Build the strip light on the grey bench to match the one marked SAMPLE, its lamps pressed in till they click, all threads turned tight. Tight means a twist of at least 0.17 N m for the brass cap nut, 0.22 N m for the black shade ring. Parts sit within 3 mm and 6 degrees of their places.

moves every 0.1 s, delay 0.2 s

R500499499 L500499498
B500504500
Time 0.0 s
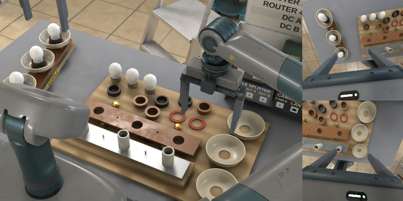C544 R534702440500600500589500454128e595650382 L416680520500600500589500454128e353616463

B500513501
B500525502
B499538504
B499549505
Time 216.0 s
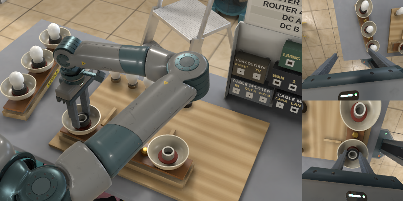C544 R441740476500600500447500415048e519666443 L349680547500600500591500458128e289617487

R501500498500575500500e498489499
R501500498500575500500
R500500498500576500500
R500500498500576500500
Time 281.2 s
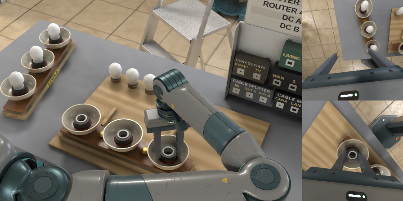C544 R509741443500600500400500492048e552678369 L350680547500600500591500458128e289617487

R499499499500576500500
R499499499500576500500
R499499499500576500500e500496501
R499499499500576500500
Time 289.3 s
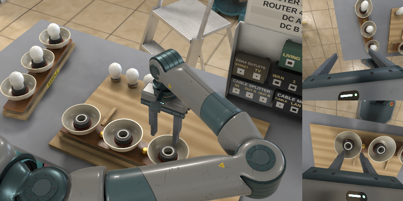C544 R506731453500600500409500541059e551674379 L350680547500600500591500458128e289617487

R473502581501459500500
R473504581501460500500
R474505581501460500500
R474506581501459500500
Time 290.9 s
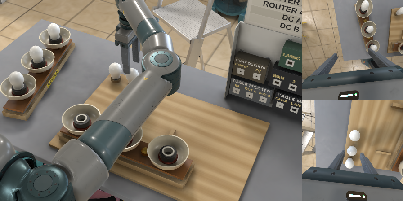C544 R478737538499600499459499409062e503676457 L349680548500600500591500458128e289617487

hold
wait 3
R501499498
R502499497
hold
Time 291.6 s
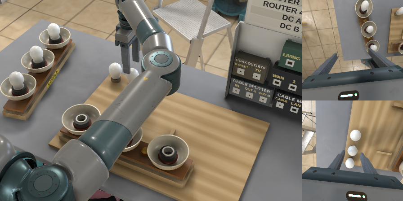C544 R478737539500600500459500409062e503676457 L349680547500600500591500458128e289617487

hold
hold
hold
R500505498
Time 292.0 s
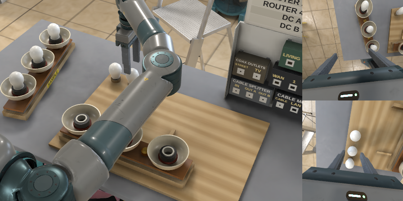C544 R479737539500600500459500409062e504676457 L349680547500600500591500458128e289617487

R501512498
R501523498
R501531498
R501531498
R501526498
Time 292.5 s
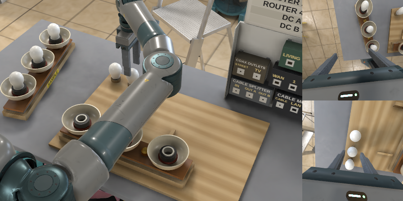C544 R479740539500600500459500409062e504678457 L349680547500600500591500458128e289617487

R500517498
R500509498
hold
R500501499500499500472
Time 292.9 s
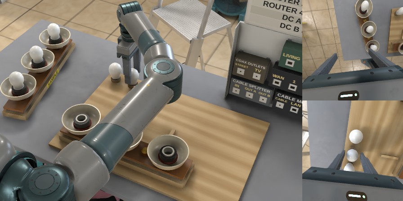C544 R479750538500600500459499409062e504683457 L350680548500600500591500458128e289617487

hold
R500499499
hold
hold
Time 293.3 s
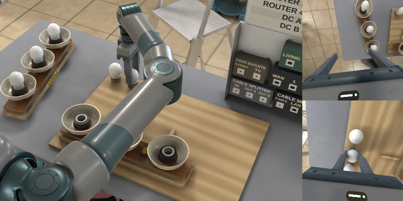C544 R479751539500600500460499408045e504684457 L349680547500600500591500458128e289617487

hold
R501491498
R500481498
R498464494
R494450488
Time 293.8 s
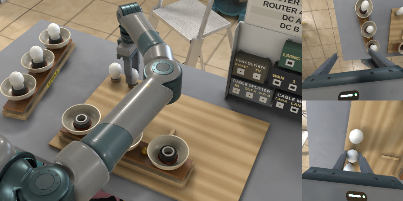C544 R479750539500600500460499408045e504683457 L349680548500600500591500458128e289617487

R488442476
R480443463
R471451448
R465460437
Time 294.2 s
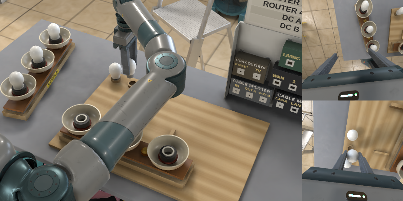C544 R476735534500600500460500408045e506676455 L349680548500600500591500458128e289617487

R461471429e523483478
R459480425e520486480
R457489423e517489482
R456497423
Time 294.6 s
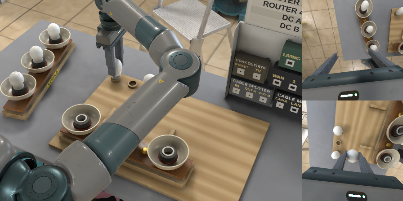C544 R465722515500600501460501408045e514668448 L349680547500600500591500458128e289617487

R457505424
R460510429
R467513440
R475513453
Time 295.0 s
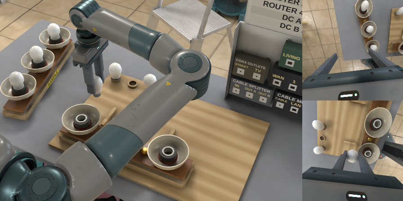C544 R451722491501600501460501408045e519665442 L349680547500600500591500458128e289617487

R484511469
R491507481
R495504490
hold
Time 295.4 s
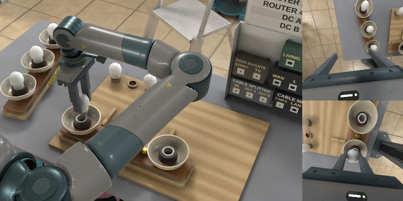C544 R443726477500600500460500408045e520666442 L349680547500600500591500458128e289617487

hold
hold
hold
hold
hold
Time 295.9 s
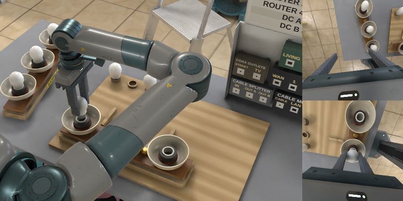C544 R442727476500600500460499408045e520667442 L349680547500600500591500458128e289617487

hold
R500501497
R499502497
R499504497
R500506498
R500507498
R501507499
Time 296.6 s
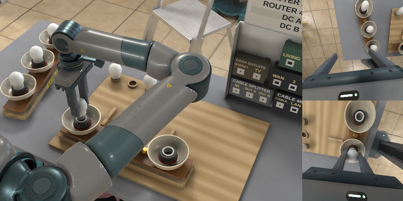C544 R442727475500600500460499408045e520667442 L349680547500600500591500458128e289617487

R501506499
R501505499
R501503499
hold
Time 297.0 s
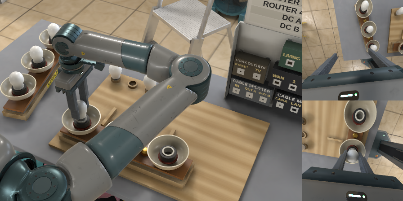C544 R442730475500600499460499408045e520669442 L349680547500600500591500458128e289617487

hold
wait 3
R501501499
R501503499
R501505499
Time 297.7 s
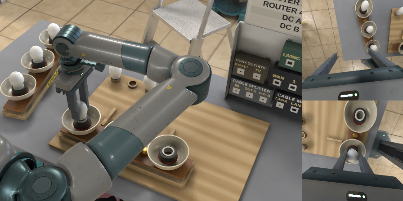C544 R442731475500600499460499408045e520669443 L349680547500600500591500458128e289617487

R501506499
R501506499
R501506499
R501506499
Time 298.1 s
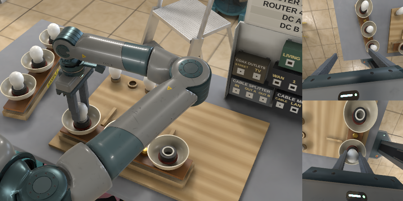C544 R442732475500600499460499408045e520670443 L349680547500600500591500458128e289617487

R501508499
hold
R501505499
R501502499
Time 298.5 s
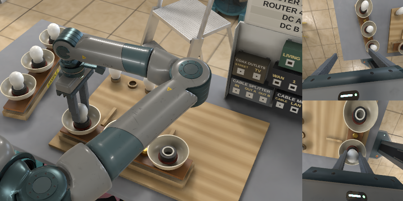C544 R442733475499600500460499408045e520671443 L349680547500600500591500458128e289617487

R501499499
R501497499
R501495499
hold
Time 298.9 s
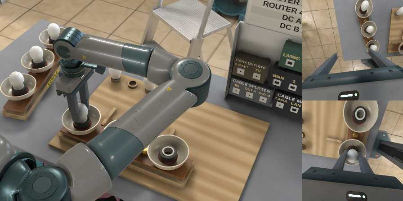C544 R442733475499600499460499408045e520671443 L349680548500600500591500458128e289617487

hold
hold
R500499498500500500500
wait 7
R500499499500500500517
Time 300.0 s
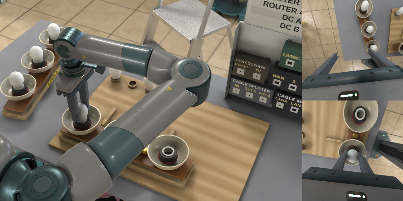C544 R442733475499600499460498408045e520671443 L350680548500600500591500458128e289617487

hold
hold
hold
R501499499
R501491498501494500500
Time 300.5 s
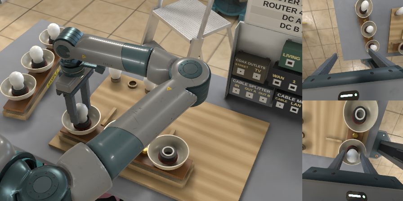C544 R442733475499600498460498408062e520671443 L349680547500600500591500458128e289617487

R501481498502488500500
R501468498502479500500
R501461499501473500500
R503464506500469500500
R506473516500467500500
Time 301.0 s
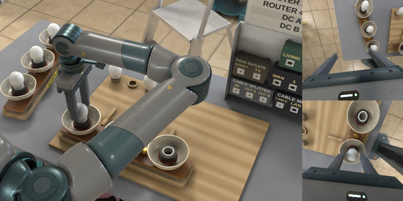C544 R442728475500600500470500404062e520669442 L350680547500600500591500458128e289617487

R511486534500466500500
R516495551500466500500
R520504565500466499500e486503514
R522510573501466499500e482499516
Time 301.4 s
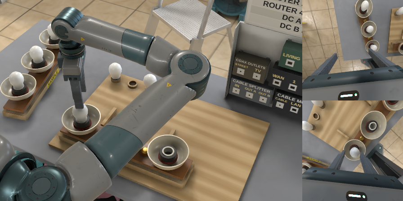C544 R443719480499600500506500400062e519666443 L349680547500600500591500458128e289617487

R524515577501466499500e478501519
R525518578502466500500
R525521578502466500500
R525524577502467500500
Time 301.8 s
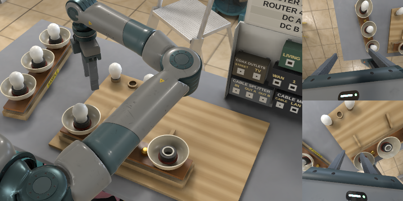C544 R450721503500600499543499410062e513667448 L349680548500600500591500458128e289617487

R524526574502467499500
R522528569502467499500
R518526558502469499500
R515523544502473499500
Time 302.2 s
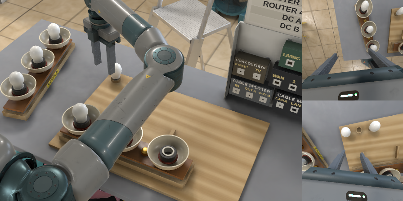C544 R456727525499600498570500429062e503672457 L350680548500600500591500458128e289617487

R510515529502481499500
R507509516502488499500
R503504507
hold
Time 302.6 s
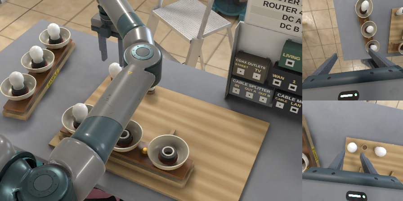C544 R462736544499600498591500458062e490676464 L349680548500600500591500458128e289617487

hold
hold
hold
hold
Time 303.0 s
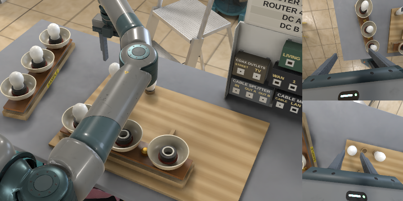C544 R463737547500600499593500463062e488676465 L350680547500600500591500458128e289617487

R500505499
R499512499
R499523499
R499531499
